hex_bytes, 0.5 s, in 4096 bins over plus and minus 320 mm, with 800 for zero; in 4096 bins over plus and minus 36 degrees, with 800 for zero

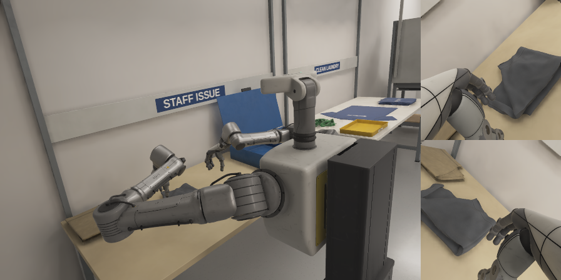R -31 560 1326, 0 100 0, -82 0 57, 55, tips 13 15 134, 25 86 135, 7 86 136, -12 87 131. L -268 560 1118, 0 100 0, 46 0 -89, 54, tips 13 -15 134, 25 -86 135, 7 -86 135, -12 -86 131. Base. Camera 1549, -3 29 96, 99 11 0

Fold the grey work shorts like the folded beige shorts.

88E8828A47357F17E48457FD8158008007F78008007F88008007EA8008AA7748AA93C81281D73F8008008008007F38008007FA8008007EE800800800800
